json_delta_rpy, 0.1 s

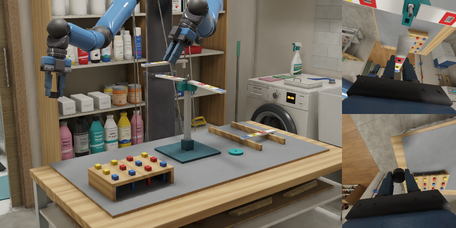R 632 -642 282, 21 -16 -97, -20 96 -20, 33. L 671 -228 382, 14 -55 -83, 97 26 -1, 23. Base. Camera 2213 -791 612, -91 33 -26, 35 94 0

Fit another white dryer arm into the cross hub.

{"right": {"grip": 0.23}, "left": {"position": {"x": 0.8, "y": -2.9, "z": -13.0}, "rotation": {"roll": -0.1, "pitch": -0.2, "yaw": -0.3}, "grip": 0.13}}
